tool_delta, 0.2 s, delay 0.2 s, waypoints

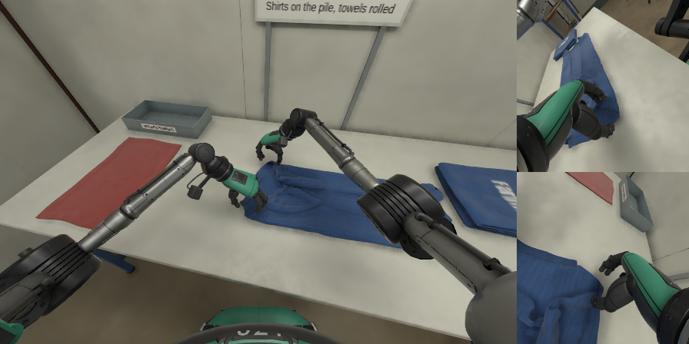R 44 490 514, 5 100 -3, -86 5 51, 55, tips 15 12 124, 24 82 125, 6 82 125, -10 40 66, -21 40 59. L -33 491 305, 5 100 -1, -98 5 17, 50, tips 15 -14 124, 24 -79 125, 6 -79 125, -10 -40 66, -21 -39 60. Base. Head 0 43. Camera 1343, 0 74 67, 100 0 0

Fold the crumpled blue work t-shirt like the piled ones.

R499500523500500500500t500502500i500499500m500501500r500500499l500500500 L501499523500500500501t500500500i500500500m500500500r500500500l500500500 B500501500 E499500
